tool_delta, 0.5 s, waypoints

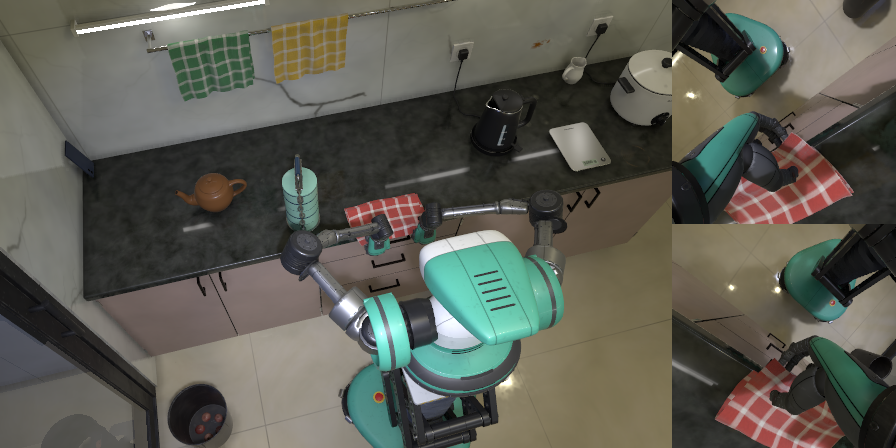R 292 1631 983, -19 64 74, 16 77 -62, 37, tips 15 21 125, 24 73 125, 6 73 125, -10 40 66, -22 39 60. L 100 1629 935, -19 63 75, -16 -77 61, 38, tips 15 -20 124, 24 -73 125, 6 -73 125, -10 -40 66, -21 -39 59. Base. Camera 2518, -1 85 52, 100 1 0

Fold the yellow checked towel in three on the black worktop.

R500515457503501500501t500500500i500500500m500500500r500500500l500500500 L499486458497500500501t500500500i500500500m500500500l499500500 B500500500
